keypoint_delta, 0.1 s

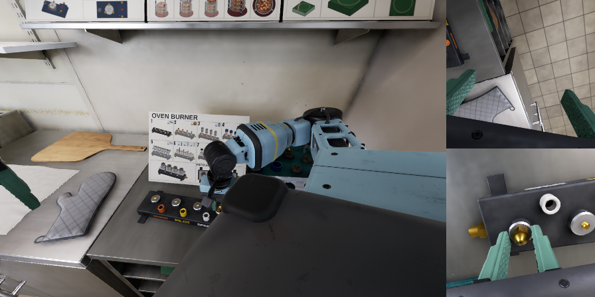R -10 474 322, 0 100 -1, -99 0 12, 28. L -315 198 95, 0 100 0, -57 0 -82, 110. Base. Head -55 36. Camera 539, 0 59 81, 100 0 0

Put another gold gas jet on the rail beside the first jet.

R500493500500501501500501501 L500500500 B500500500 E501500
